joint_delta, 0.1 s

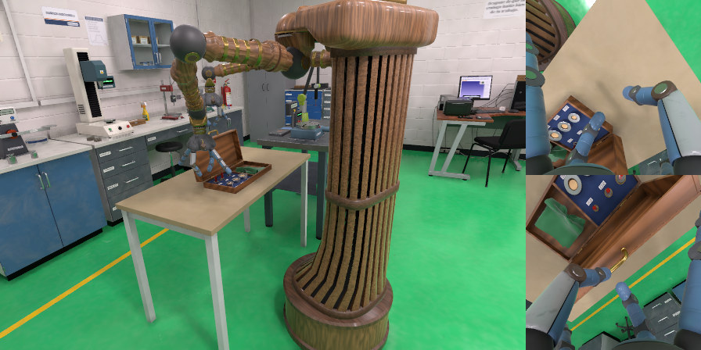R joints -18 94 -108 44 104 -78 38, 748 282 323, 5 1 -100, 92 39 5, 18, tips 0 -19 179, 147 0 157, 0 19 179, -140 0 163. L joints 93 102 -125 127 77 -55 -33, 394 538 181, 0 0 -100, -39 92 0, 49, tips 0 34 179, 143 0 160, 0 -34 179, -146 0 157. Torso joints 466. Base. Camera -815 1125 641, 74 -57 -35, -62 -78 -4

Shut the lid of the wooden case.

R500494500499496504499499t500500500i500500500m500500500r494500494 L500500500500500500500499t500500500i504500496m500500500r500500500 B500500500
